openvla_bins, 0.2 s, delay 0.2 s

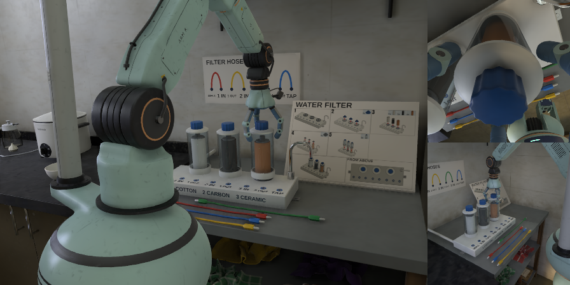R 157 -28 1178, 8 96 28, 12 27 -96, 84, tips 0 -50 146, 43 24 147, -44 25 147. Base. Camera 495, -6 -96 -27

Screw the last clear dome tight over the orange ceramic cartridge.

128 128 128 123 49 104 150 128 128 128 128 128 128 128 128 128 128 128 128
